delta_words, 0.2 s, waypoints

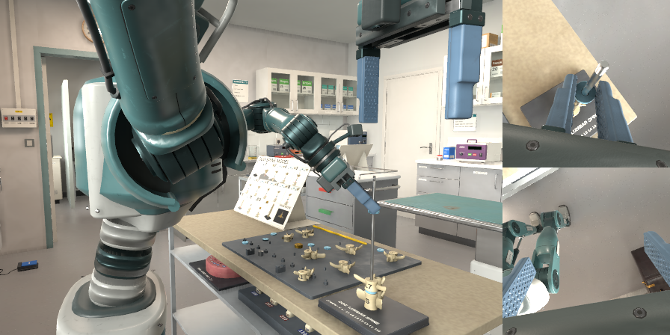R 155 -22 354, 0 100 0, 31 0 -95, 110. L 243 148 694, 68 71 -18, -25 0 -97, 20. Base. Camera 1233, 0 10 100, 100 1 0

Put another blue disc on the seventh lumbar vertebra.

R right 0 L down 45 close 3 B500500500
